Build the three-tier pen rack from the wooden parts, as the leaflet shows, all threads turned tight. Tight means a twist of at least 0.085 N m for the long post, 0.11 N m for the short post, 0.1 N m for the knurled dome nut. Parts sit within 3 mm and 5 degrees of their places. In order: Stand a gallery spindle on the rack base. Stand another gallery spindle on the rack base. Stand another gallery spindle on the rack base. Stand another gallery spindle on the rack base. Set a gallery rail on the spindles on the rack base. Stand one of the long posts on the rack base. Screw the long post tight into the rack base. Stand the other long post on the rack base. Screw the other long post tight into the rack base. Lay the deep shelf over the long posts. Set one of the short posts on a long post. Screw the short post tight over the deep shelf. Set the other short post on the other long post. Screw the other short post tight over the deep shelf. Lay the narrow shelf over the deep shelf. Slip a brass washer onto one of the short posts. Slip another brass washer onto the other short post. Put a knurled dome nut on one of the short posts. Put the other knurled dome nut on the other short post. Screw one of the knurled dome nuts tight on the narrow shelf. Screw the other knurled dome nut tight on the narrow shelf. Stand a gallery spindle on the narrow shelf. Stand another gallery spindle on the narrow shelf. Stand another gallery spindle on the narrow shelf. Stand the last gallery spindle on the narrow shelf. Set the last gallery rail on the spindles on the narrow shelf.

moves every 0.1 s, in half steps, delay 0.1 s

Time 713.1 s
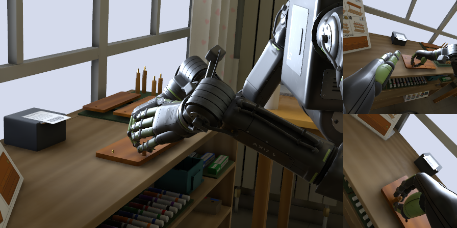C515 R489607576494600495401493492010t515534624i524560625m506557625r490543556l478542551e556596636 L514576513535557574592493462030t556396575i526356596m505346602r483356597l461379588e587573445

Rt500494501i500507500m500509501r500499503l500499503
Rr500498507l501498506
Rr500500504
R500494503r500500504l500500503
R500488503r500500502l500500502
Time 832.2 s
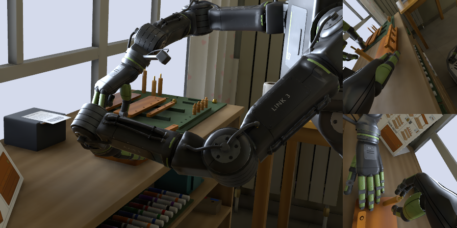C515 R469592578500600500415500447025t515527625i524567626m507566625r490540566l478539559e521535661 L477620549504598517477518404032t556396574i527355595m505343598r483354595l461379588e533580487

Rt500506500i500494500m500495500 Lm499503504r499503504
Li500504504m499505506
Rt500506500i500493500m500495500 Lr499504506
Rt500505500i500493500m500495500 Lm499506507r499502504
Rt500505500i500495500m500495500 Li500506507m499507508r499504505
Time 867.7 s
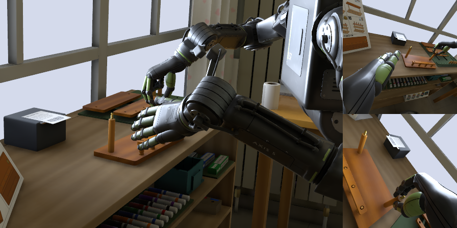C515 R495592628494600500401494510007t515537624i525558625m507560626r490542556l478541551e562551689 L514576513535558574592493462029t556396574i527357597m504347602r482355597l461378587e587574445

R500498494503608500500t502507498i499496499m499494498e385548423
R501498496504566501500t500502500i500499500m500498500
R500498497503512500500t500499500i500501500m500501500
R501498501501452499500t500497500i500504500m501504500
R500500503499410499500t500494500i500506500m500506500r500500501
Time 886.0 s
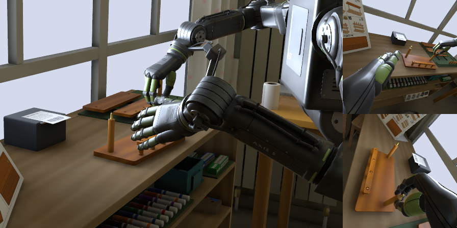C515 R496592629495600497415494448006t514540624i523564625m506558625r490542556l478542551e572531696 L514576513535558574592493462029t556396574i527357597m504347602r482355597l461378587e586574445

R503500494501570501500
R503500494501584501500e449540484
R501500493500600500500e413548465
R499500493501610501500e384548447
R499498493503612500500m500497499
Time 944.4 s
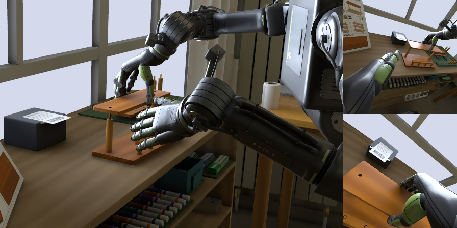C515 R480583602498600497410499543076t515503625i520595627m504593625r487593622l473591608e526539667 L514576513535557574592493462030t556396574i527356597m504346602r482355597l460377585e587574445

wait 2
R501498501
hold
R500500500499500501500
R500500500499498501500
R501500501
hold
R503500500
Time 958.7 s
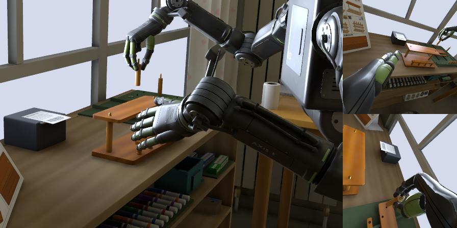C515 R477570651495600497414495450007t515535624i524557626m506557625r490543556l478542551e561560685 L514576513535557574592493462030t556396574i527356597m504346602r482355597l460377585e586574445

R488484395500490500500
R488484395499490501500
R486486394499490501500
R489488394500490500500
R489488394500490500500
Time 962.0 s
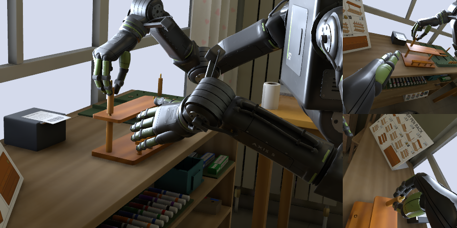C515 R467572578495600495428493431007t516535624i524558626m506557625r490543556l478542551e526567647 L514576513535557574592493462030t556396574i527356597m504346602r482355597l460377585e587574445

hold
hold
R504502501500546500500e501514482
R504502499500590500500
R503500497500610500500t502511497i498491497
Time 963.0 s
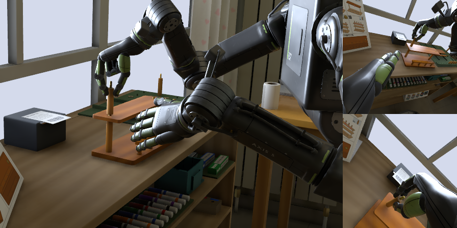C515 R468573577493600501405493530007t514535624i524557626m506558626r490543556l478542551e518562633 L514576513535557574592493462030t556396574i527356597m504346602r482355597l460377585e586574445

R500500500501562499500e444336512
R500500503501572499500e456338482
R500498503500572500500t503509498i499495498m500495498e473368459
R500498503500546500500t501503499i500498499m500498499e488422469
R501498504500510500500t500499500i500501500m500501500e497460494
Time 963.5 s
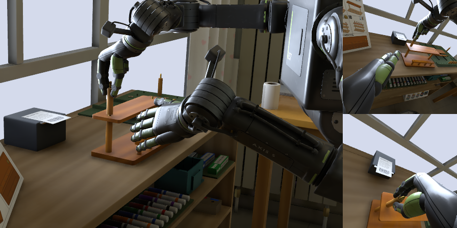C515 R467573577496600505435493576008t515534625i524556625m506558626r490543556l478542551e508527629 L514576513535557574592493462030t556396574i527356597m504346602r482355597l460377585e586574445

R500498506500458500500t500497500i500504500m500503500e509448542
R501498507499414499500t500496500i500506500m500505500e519448580
R506498508499394499500t500493500i500510500m500509500r500498504l501498504
R504496507499388499500t500493499m500506500l500499503
R503498506499388499500t500497500i499504500r500498507l501498506
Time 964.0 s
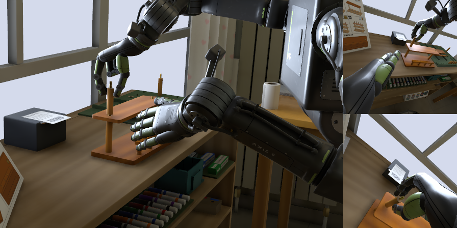C515 R468573578495600501401494515024t514527625i524566625m506566626r490542559l478540553e514520649 L514576513535557574592493462030t556396574i527356597m504346602r482355597l460377585e586574445

R501496504497390500500l500499503
R501496504497400500500r500500502l500500502
R500496503499412501500r500500502l500500502
R501496501499418501500r500500502
R500496503497422500500t500501500
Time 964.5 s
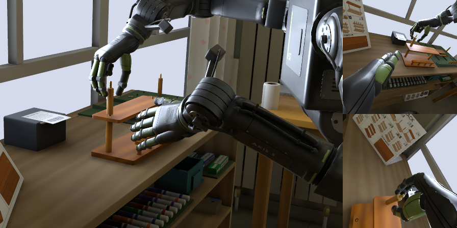C515 R468573579496600497425495434025t515526625i523567625m506567626r490541564l478539558e523522664 L514576513535557574592493462030t556396574i527356597m504346602r482355597l460377585e587574445

R499496504497424500500r500500502l500500502
R499496501497424500500
R500498500497418500500r500499501l501500501e480548469
R500498500497412500500
R501498501497404500500
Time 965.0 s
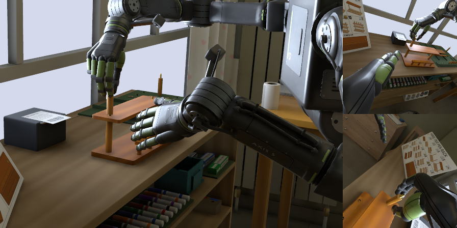C515 R467573579500600494489494401024t515527625i523566625m506567626r490540566l479539559e519531659 L514576513535557574592493462030t556396574i527356597m504346602r482355597l460377585e587574445

R500496500499398501500
R501496499499422501500
R504498499500464500500
hold
hold
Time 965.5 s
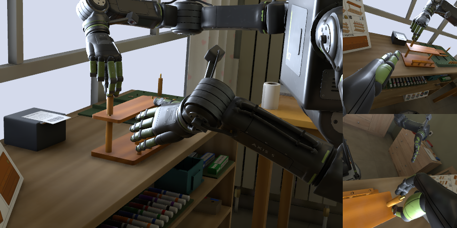C515 R467573578503600494541493409024t515527625i523566625m506567626r490540566l479539559e513533645 L514576513535557574592493462030t556396574i527356597m504346602r482355597l460377585e587574445

hold
hold
R500498500
R500498500
hold
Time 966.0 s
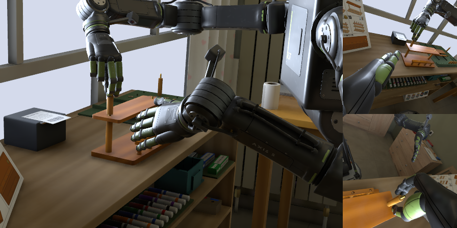C515 R467573578503600494540494409024t515527625i523566625m506567626r490540566l479539559e513533645 L514576513535557574592493462030t556396574i527356597m504346602r482355597l460377585e587574445

hold
R500498500
Rt500506500i500495500m500494500
R501496499
Rt500506500i500495500m500494500
Rt500506500i500495500m500494500
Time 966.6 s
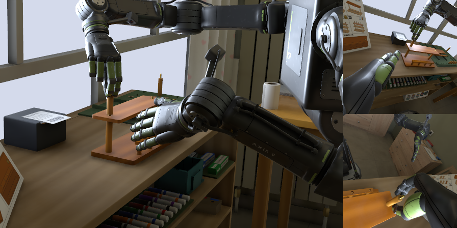C515 R467573578503600494540494409015t515532625i523562626m506562626r490540566l479539559e512533644 L514576513535557574592493462030t556396574i527356597m504346602r482355597l460377585e587574445

Rt500505500i500494500m500494500
Rt500505500i500499500m500497500
Rt501504499i500498499m500498499
Rt501508497i499496498m500496497r500500498l500500499
Rt501512495i499493497m499494496r500500497l500500497
hold
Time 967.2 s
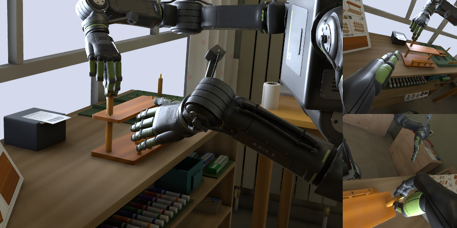C515 R467573578503600494540494409008t515536624i524560626m506558625r490540564l479539558e512533644 L514576513535557574592493462030t556396574i527356597m504346602r482355597l460377585e587574445

R503498503500508500500r500500497
R503498503501546501500m500496498r500500497l501501498
R506498503501584501500t501510497l501501498
R507498504499596501500r500500497l500501498e543484587
R506500503499590501500e535468565
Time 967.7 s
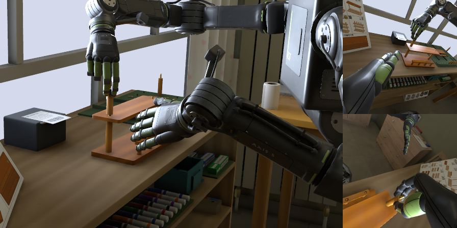C515 R467573578500600495500495400007t514537624i524560625m506557625r491540561l479540555e519532658 L514576513535557574592493462030t556396574i527356597m504346602r482355597l460377585e587574445

R506500503500584500500t502510497i498493498r500501497l500500498
R506500500500578500500
R506500500500572500500l500501498e509458511
R506500500501572501500m500496499r499501499l500501498
R506500500501576501500
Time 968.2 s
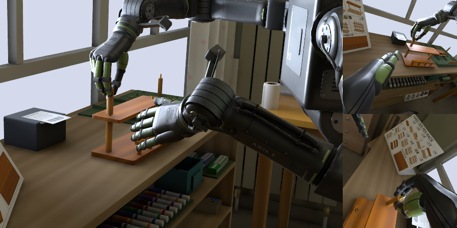C515 R468573578497600496434495425007t514537624i524560625m506557625r491541557l479541552e523522664 L514576513535557574592493462030t556396574i527356597m504346602r482355597l460377585e586575445

R504498499500578500500
R503500497500586500500r500501499
R503498497501600501500
R501498496501608501500e452492409
R501498496501612501500
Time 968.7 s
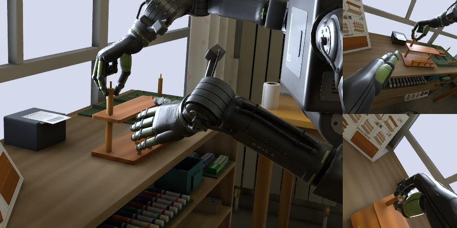C515 R468573578494600499400494496007t514537624i524560625m506557625r490542556l478542551e515520651 L514576513535557574592493462030t556396574i527356597m504346602r482355597l460377585e586574445

R501498496503612500500e459498384
R501498496503612500500e471476381
R501498496503586500500t502505498i499497499m500498499e484460400
R501496499503544500500t501500500i500501500m500499500e495466445
R501496501501488499500t500498500i500502500m500502500e504470499
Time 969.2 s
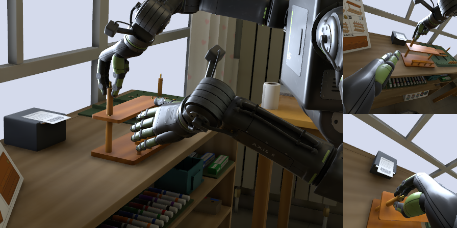C515 R468573577496600504435494576008t514536624i524560625m506558625r490542556l478542551e509514628 L514576513535557574592493462030t556396574i527356597m504346602r482355597l460377585e586574445

R501498504500434497500t500496500i500504500m500504500e515470554
R500498506499402499500t501492500i500508500m500509500r500499502l500499501
R501498507499392499500t501491500i500505500m500509500r500497503l501497503
R501498507500390500500t501494500m500505500r500499506l500498505
R501500504500388500500t500498500r500499504l500499503
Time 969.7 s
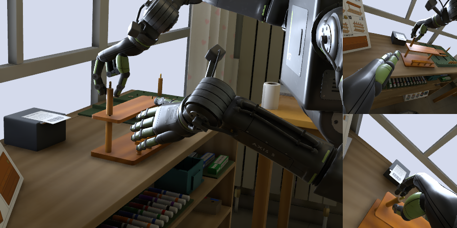C515 R468573577495600501401494514025t515527624i524567625m506567625r490540559l479539553e516511649 L514576513535557574592493462030t556396574i527356597m504346602r482355597l460377585e586574445

R501500504499398499500r500500503l500500502
R500498506499414499500t500501500r500500502l500501503e532508556
R499498504497424500500r500500502
R499498504497428500500r500500502
R499498504499432499500r500500502l500500501
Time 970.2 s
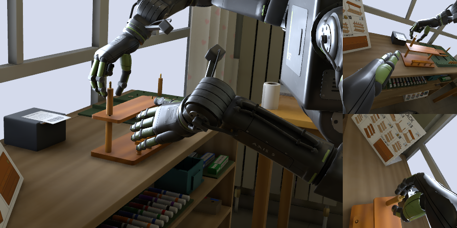C515 R468573578495600497424495436025t515527624i524567625m506567625r490540563l478540558e523515663 L514576513535557574592493462030t556396574i527356597m504346602r482355597l460377585e587574445

R497498503499434499500r500500502
R499496501499432499500e489558492
R500498500499422499500l501500501e480586478 Le499504499
R501498501497414500500e473586456
R500498503497406500500l501499501
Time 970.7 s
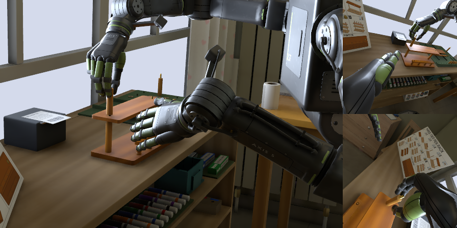C515 R467573578499600495480495402025t515527624i524567625m506567625r490540566l478540559e519531659 L514576513535557574592493462030t556396574i527356597m504346602r482355597l460377585e586574445

R500500503500396500500i500499500m500499500
R501498499500418500500t500504500i500495500m500495500
R503496497499462501500
R503496503501490501500t500504500i500495500m500495500
Rt500504500i500495500m500495500
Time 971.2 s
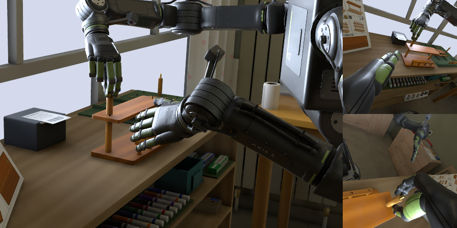C515 R467573577503600494541493409017t515530624i524563625m506563625r490540566l479539560e513533644 L514576513535557574592493462030t556396574i527356597m504346602r482355597l460377585e587574445

Ri500495500m500495500
Rt500504500i500495500m501500500
Rt500504500i500500499
Rt500504500
Rt500501499i499497499m500497499
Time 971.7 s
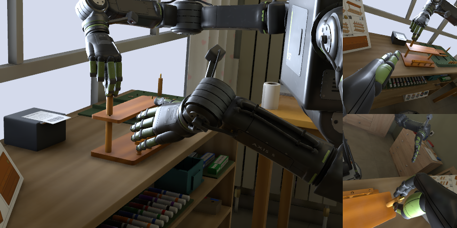C515 R467573578503600495541494409010t515535624i524559626m507561626r490540566l479539560e512533644 L514576513535557574592493462030t556396574i527356597m504346602r482355597l460377585e587574445

Rt501504498i499493499m499494498r500501499l500500499
Rt501505498i499491499m499493498r500500497l500500497
Rt501506498i499493498m499495498l501500497
Rt501507498i499496498r500500497
Rr500500497l501501497
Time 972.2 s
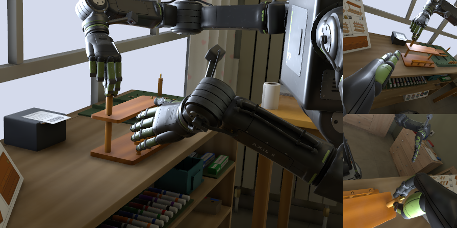C515 R467573578503600495541494409008t515535624i524557625m506559625r490540562l479539557e512533644 L514576513535557574592493462030t556396574i527356597m504346602r482355597l460377585e587574445

Ri499497499
Rr500500497
Ri499496499r500500497l500500498
hold
hold
Rr499501499l500501499
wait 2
R504498504500546500500r500501499l500501499
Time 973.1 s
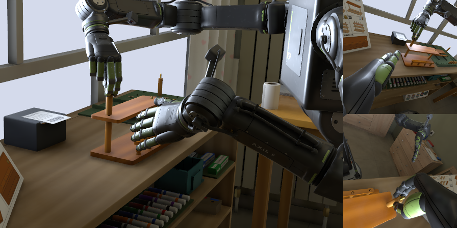C515 R467573578503600495541494409008t515535624i524557625m506559625r490541558l479541552e512533644 L514576513535557574592493462030t556396574i527356597m504346602r482355597l460377585e587574445

R504500504501590501500
R506498506499600501500e545482592
R506500503499592501500t501508498i499495498m500495498r500501499e535468565
R504500501500584500500t501509497i498494498m500494498
R506500500500578500500r500501499
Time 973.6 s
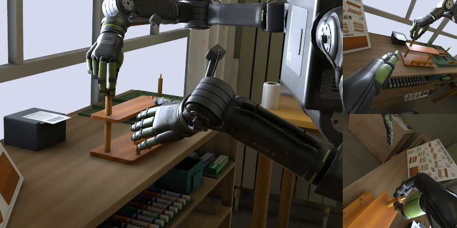C515 R467573578498600495469495405007t514536624i524557625m506560625r490542557l478542551e522528663 L514576513535557574592493462030t556396574i527356597m504346602r482355597l460377585e587574445

R506500500499574501500r499501499e511460517
R506500500499574501500
R506500500500576500500
R504500499501578501500e481480470
R504498499501586501500
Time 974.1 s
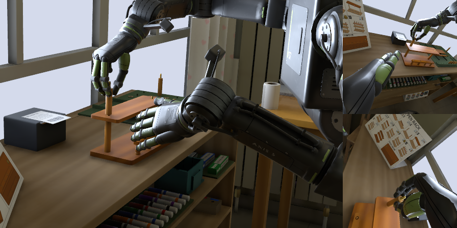C515 R468573578495600496416494446007t514536623i524557625m506560625r489543556l478542551e521521662 L514576513535557574592493462030t556396574i527356597m504346602r482355597l460377585e587574445

R504498499501600501500
R501498499501610501500
R499498499501612501500e454494390
R501498499503612500500
R501498499503612500500e471476381
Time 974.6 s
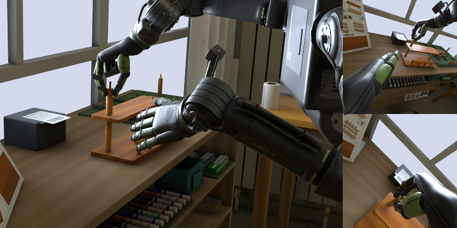C515 R467573577494600501407494536007t514536623i523557625m506559625r489543556l478542551e511520639 L514576513535557574592493462030t556396574i527356597m504346602r482355597l460377585e586574445

R501498499503588500500t501505499i500497499m500497499e485460407
R503496500501544501500t500499500i500500501m500499500
R503496503501488501500t500498500i500502500m500502500
R503498506500434500500t500496500i500504500m500504500
R501498507501402499500t500493500i500511499m500507499r500499502l500499502e523484593
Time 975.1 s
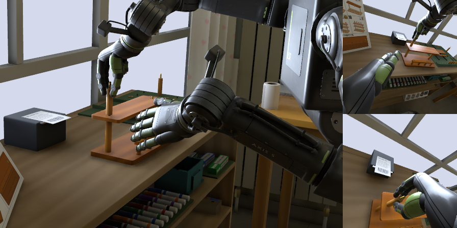C515 R467573577495600504426494567010t514534624i524558626m506561626r489543556l478542551e510514634 L514576513535557574592493462030t556396574i527356597m504346602r482355597l460377585e587574445

R501498507500390500500t501493501i500509500r501497503l500498504
R503498506499388499500t501496501i500505500m501503500r500498506l500499503e539502603
R503498506499388499500r500499504l501498503
R500498506500398500500l501498503e540504576
R500498506497412500500r500500502e532494551
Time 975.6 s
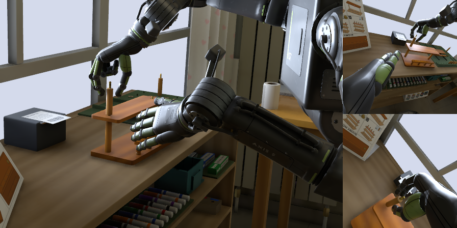C515 R467573578495600499404495474024t515527625i524567625m506567625r490540561l478539555e520514658 L514576513535557574592493462030t556396574i527356597m504346602r482355597l460377585e587574445

R499498504497424500500r500500502l501500502
R499496504497430500500r500500502
R499498504499432499500r500500502l500500501
R497498503497432500500r500500502l500500501
R499498501499430501500r500500502l500500501e489560492
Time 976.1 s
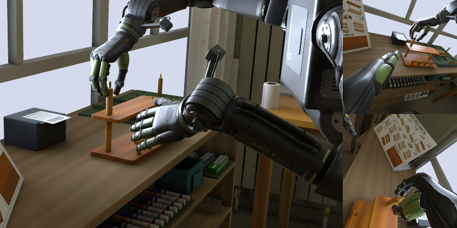C515 R467573578497600496442495419024t515528625i524566625m507567625r490540564l479538558e523517663 L514576513535557574592493462030t556396574i527356597m504346602r482355597l460377585e587574445

R500498503500422500500
R501498501500414500500l500501501e471588452
R500494500497406500500t500499500
R500502503499396499500t500502500i500498500m500498500
R501498499500418500500t500506500i500495500m500495500
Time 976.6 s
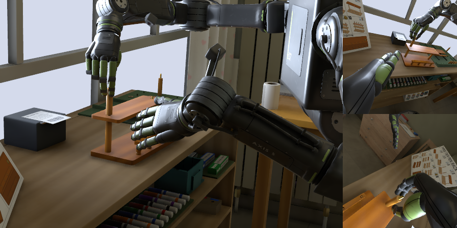C515 R466573579501600494515494401024t515527625i524566625m507567625r490540566l478539560e515533649 L514576513535557574592493462030t556396574i527356597m504346602r482355597l460377585e587574445

R504498499500460500500i500495500m500495500
Rt500506500i500494500m500494500
Rt500505500i500494500m500494500
Rt500505500i500494500m500494500
Rt500502499i499498499m500498499
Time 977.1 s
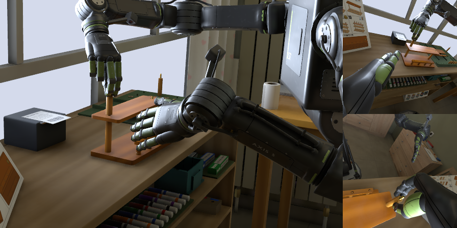C515 R466573578503600494541493409010t515534625i524559626m507560626r490540566l478539560e512533644 L514576513535557574592493462030t556396574i527356597m504346602r482355597l460377585e587574445

Rt501506498i499497499m499497498r500500499l501500499
Rt501511496i499496498m499495497r500500497l501500497
R501498501t501510497i499495498
Rt501507497i499496498m500496498r500500497
Rt501507498r500500497l501500498
